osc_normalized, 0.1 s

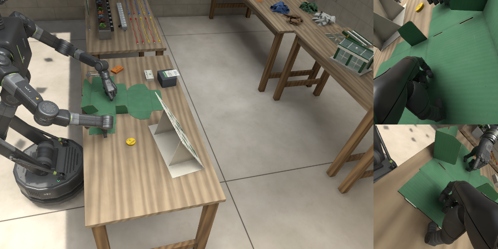R 455 -265 -2, -1 7 -100, -16 98 7, 29, tips 16 16 107, 16 78 107, 6 44 75, -10 40 66, -21 39 60. L 488 49 -1, 1 0 -100, -40 92 -1, 29, tips 15 -17 107, 16 -77 107, 6 -44 74, -10 -40 66, -21 -39 60. Base. Camera 597 -1570 1324, 20 69 -70, 98 -19 9

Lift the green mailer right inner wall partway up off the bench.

[0.001, 0.007, 0.010, 0.039, -0.092, -0.004, 0.38, 0.000, 0.000, 0.000, 0.000, 0.000, 0.000, 0.000, 0.000, 0.000, 0.000, 0.000, 0.000, 0.000, 0.000, 0.000, 0.000, 0.000, 0.000, 0.000, 0.000, 0.000, 0.38, 0.000, 0.000, 0.000, -0.006, -0.010, 0.005, 0.000, 0.000, 0.000, 0.000, 0.000, 0.000, 0.000, 0.000, 0.000, 0.000, 0.000, 0.000]
